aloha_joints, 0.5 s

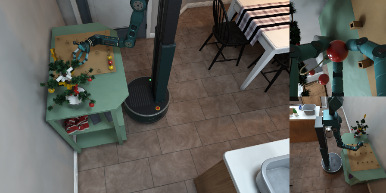R joints 21 7 84 100 -57 104, 570 40 937, 57 66 -48, -56 -11 -82, 33, tips 0 -25 152, 21 12 152, -22 12 152. Torso joints 720. Base. Camera 288 1121 2048, -12 -52 -85, -98 20 2
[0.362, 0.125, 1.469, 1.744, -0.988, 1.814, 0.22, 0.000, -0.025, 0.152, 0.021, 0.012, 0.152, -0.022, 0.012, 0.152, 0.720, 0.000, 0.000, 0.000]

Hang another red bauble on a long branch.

[0.075, 0.309, 1.153, 2.014, -0.650, 1.720, 0.12, 0.000, -0.016, 0.149, 0.011, 0.007, 0.148, -0.010, 0.006, 0.147, 0.720, 0.000, 0.000, 0.000]
